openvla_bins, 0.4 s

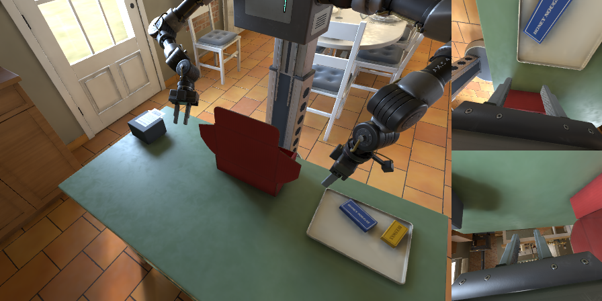R -179 -117 939, -13 99 -11, 98 11 -15, 30. L 326 78 730, -14 56 82, -64 58 -51, 60. Camera 1509, -6 -70 -71

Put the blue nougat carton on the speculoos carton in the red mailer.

128 128 128 128 128 128 70 179 171 97 131 160 162 140
